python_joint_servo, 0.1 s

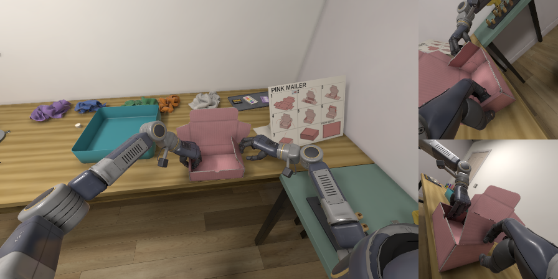R joints 71 38 -64 80 100 -58 -66, 553 -248 74, 38 47 -80, 60 53 60, 27, tips 15 23 124, 22 60 122, 6 71 125, -10 40 66, -22 39 60. L joints 13 65 -71 56 87 -65 -62, 565 -25 28, 11 0 -99, 4 100 1, 3, tips 14 -33 123, 22 -51 124, 6 -52 124, -10 -44 56, -22 -41 52. Torso joints 537. Base. Head -10 43. Camera 112 -17 603, 71 -13 -69, -18 -98 0
right.servo_j([1.237, 0.662, -1.111, 1.392, 1.743, -1.018, -1.150])
right.gripper.move(0.027)
right.move_thumb(0.015, 0.023, 0.124)
right.move_index(0.022, 0.060, 0.122)
right.move_middle(0.006, 0.071, 0.125)
right.move_ring(-0.010, 0.040, 0.066)
right.move_little(-0.022, 0.039, 0.060)
left.servo_j([0.228, 1.136, -1.242, 0.975, 1.526, -1.141, -1.087])
left.gripper.move(0.003)
left.move_thumb(0.014, -0.033, 0.123)
left.move_index(0.022, -0.051, 0.124)
left.move_middle(0.006, -0.052, 0.124)
left.move_ring(-0.010, -0.044, 0.056)
left.move_little(-0.022, -0.041, 0.052)
torso.move(0.537)
base.move(0.000, 0.000, 0.000)
head.move(-0.181, 0.758)

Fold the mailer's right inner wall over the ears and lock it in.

right.servo_j([1.189, 0.756, -1.167, 1.399, 1.695, -1.036, -1.126])
right.gripper.move(0.036)
right.move_index(0.026, 0.078, 0.126)
right.move_little(-0.021, 0.039, 0.060)
left.servo_j([0.217, 1.128, -1.241, 0.961, 1.533, -1.134, -1.097])
left.gripper.move(0.000)
left.move_thumb(0.020, -0.072, 0.103)
left.move_index(0.019, -0.035, 0.116)
left.move_middle(0.005, -0.035, 0.114)
left.move_ring(-0.010, -0.043, 0.056)
left.move_little(-0.021, -0.041, 0.052)
torso.move(0.536)
head.move(-0.182, 0.758)
